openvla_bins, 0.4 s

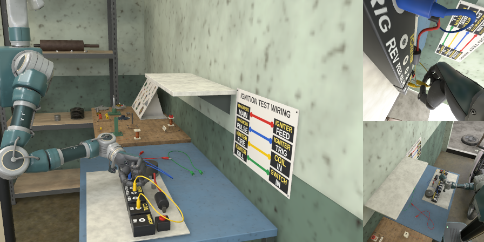R -154 217 1124, 12 60 -79, 99 -1 14, 1, tips 18 35 106, 18 56 108, 7 45 63, -11 43 56, -22 42 50. Base. Camera 584, 2 -97 -25

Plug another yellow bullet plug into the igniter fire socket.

128 132 130 131 129 126 0 128 128 128 128 128 128 128 128 128 128 128 128 128 128 128 128 128 128
